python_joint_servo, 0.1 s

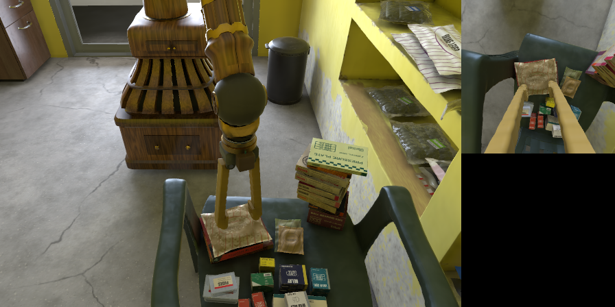R joints -17 59 82 0 40 -2, 982 303 542, 0 0 -100, -34 94 0, 60. Camera 1496 297 1167, -76 -2 -64, -1 100 -1
arm.servo_j([-0.305, 1.028, 1.427, 0.000, 0.690, -0.037])
arm.gripper.move(0.060)

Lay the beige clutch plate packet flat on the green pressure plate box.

arm.servo_j([-0.305, 1.062, 1.421, 0.000, 0.660, -0.033])
